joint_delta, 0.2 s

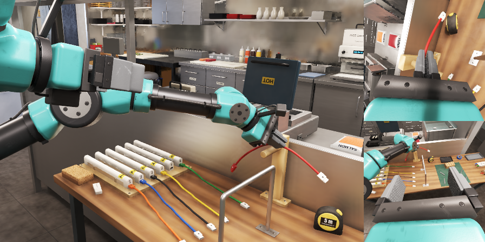R joints -32 -29 127 100 -40 58, 343 -244 1321, 96 -6 -26, -2 -99 15, 94. L joints -31 68 43 -15 28 123, 873 -201 1077, 63 -48 -61, -74 -16 -65, 4. Camera 103 -666 1404, 63 72 -30, 75 -66 1

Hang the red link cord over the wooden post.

L502501515494483505496
